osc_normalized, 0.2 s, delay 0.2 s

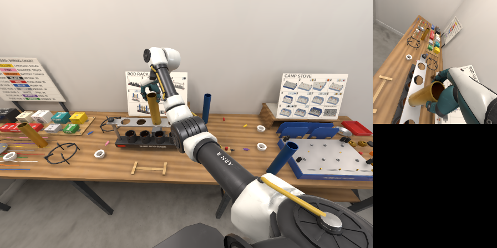R 676 -175 386, 1 -2 -100, 75 66 0, 43, tips 15 17 124, 24 75 125, 6 75 125, -10 42 56, -22 41 51. Base. Head -28 42. Camera 68 -43 763, 65 -35 -67, -47 -88 0

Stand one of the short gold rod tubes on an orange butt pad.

[0.001, 0.000, -0.242, 0.000, 0.000, 0.000, 0.42, 0.000, 0.000, 0.000, 0.000, 0.000, 0.000, 0.000, 0.000, 0.000, 0.000, 0.000, 0.000, 0.000, 0.000, 0.000, 0.000, 0.000, 0.000, 0.000, 0.000]
